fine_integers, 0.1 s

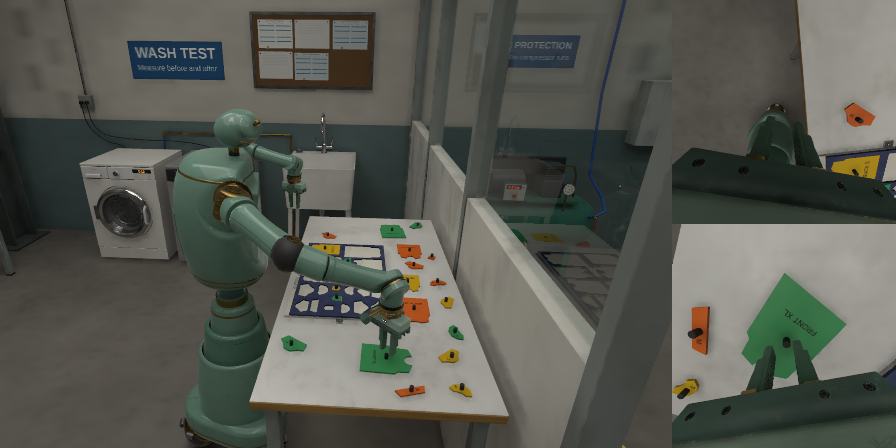R 486 -550 39, 0 0 -100, -55 84 0, 26. L 291 447 125, 0 1 -100, 82 -57 -1, 26. Base. Camera 175 -1469 827, 15 91 -39, 99 -16 1
48622,-54994,3948,-8940,30104,41,2567,29058,44662,12490,-27724,-14580,-53,2616,0,0,0

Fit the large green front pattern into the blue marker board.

48644,-54782,3256,-8934,30103,33,2567,29047,44667,12489,-27725,-14579,-53,2616,2,0,0
